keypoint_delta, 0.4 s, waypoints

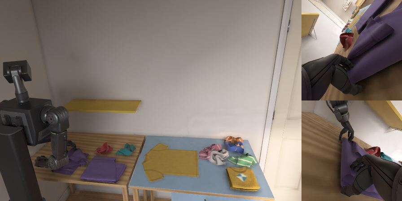R -797 1084 1423, -5 97 23, 56 -16 81, 54, tips 13 6 104, 18 73 106, 4 73 105, -11 74 102, -23 75 91. L -766 1085 1667, 15 98 15, -98 16 -9, 53, tips 13 -7 105, 18 -72 105, 3 -72 105, -11 -73 102, -23 -72 93. Base. Camera 1906, -2 36 93, 100 5 0

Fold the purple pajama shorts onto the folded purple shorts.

R500503500497501497502499504t500500500i500500500m500499500r500500500 L501503500495501500504500501t500500500i500500500m500501500r500500500l499497499 B500500500
